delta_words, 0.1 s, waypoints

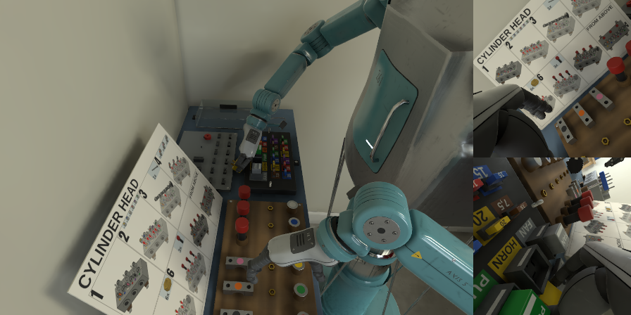R 8 632 713, -37 92 10, -23 1 -97, 11, tips 16 28 124, 15 65 125, 6 44 68. L 90 500 266, 3 100 0, 100 -3 -8, 96, tips 15 12 123, 21 -106 124, 4 -106 125. Base. Camera 647, 0 64 77, 100 0 0

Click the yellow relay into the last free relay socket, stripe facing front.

R up 8 close 11t502523492i504479492m500500497 L right 0 tipaway 0 B500499500
